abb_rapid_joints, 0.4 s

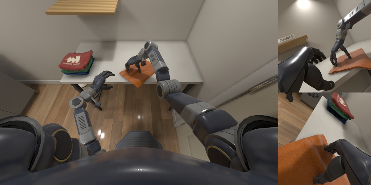R joints -16 64 6 26 30 -75 -71, 633 45 20, 0 1 -100, 19 98 1, 88, tips 16 -4 125, 21 97 127, 4 100 125, -12 100 121, -28 100 105. L joints 23 -7 4 106 81 -59 -67, 479 184 82, 59 -48 -64, -64 21 -74, 70, tips 15 -4 124, 21 -89 125, 4 -89 125, -13 -90 121, -28 -91 109. Torso joints 520. Base. Head 0 60. Camera 100 1 584, 50 0 -87, 0 -100 0
T_ROB_R: MoveAbsJ [-15.5,63.6,5.6,26.2,30.2,-75.2,-70.9], vmax, fine, tool0;
T_ROB_R: g_MoveTo 88.0;
T_ROB_R: Set_thumb [15.5,-4.5,124.7];
T_ROB_R: Set_index [20.8,97.1,126.8];
T_ROB_R: Set_middle [3.6,100.1,125.4];
T_ROB_R: Set_ring [-12.3,100.0,121.3];
T_ROB_R: Set_little [-27.9,99.8,104.7];
T_ROB_L: MoveAbsJ [22.6,-7.2,4.4,105.8,80.8,-58.9,-67.0], vmax, fine, tool0;
T_ROB_L: g_MoveTo 70.0;
T_ROB_L: Set_thumb [15.0,-4.1,124.3];
T_ROB_L: Set_index [20.8,-89.0,125.1];
T_ROB_L: Set_middle [4.2,-89.0,125.0];
T_ROB_L: Set_ring [-12.7,-90.0,121.4];
T_ROB_L: Set_little [-27.6,-91.2,108.5];
Set_torso [519.7];
Set_base [0.0,0.0,0.0];
Set_head [-0.1,59.9];

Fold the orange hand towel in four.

T_ROB_R: MoveAbsJ [-15.6,62.9,5.6,30.2,29.8,-77.1,-67.8], vmax, fine, tool0;
T_ROB_R: g_MoveTo 84.8;
T_ROB_R: Set_thumb [15.1,-3.0,125.2];
T_ROB_R: Set_index [20.9,99.5,125.4];
T_ROB_R: Set_middle [3.6,97.3,125.9];
T_ROB_R: Set_ring [-12.3,97.4,121.3];
T_ROB_R: Set_little [-27.9,97.8,105.7];
T_ROB_L: g_MoveTo 70.1;
T_ROB_L: Set_thumb [14.9,-3.6,123.9];
T_ROB_L: Set_index [20.8,-89.2,125.1];
T_ROB_L: Set_middle [4.3,-89.2,125.0];
T_ROB_L: Set_ring [-12.7,-90.0,121.7];
T_ROB_L: Set_little [-27.6,-91.4,108.7];
Set_head [-0.2,59.8];
